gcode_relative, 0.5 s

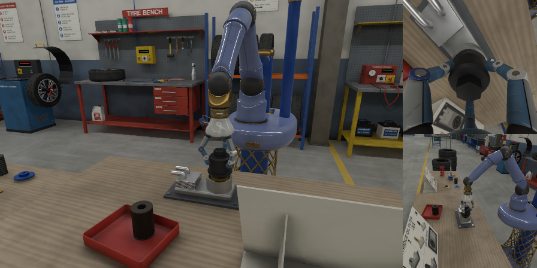R 506 -28 134, -1 1 -100, -46 89 2, 63, tips 0 -40 146, 33 19 146, -35 20 146. Camera 1265 181 475, -90 -32 -30, -34 94 -1

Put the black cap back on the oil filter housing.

G91 G1 X-0.1 Y-0.4 Z-9.5 A0.0 B0.0 C0.0 S47.5
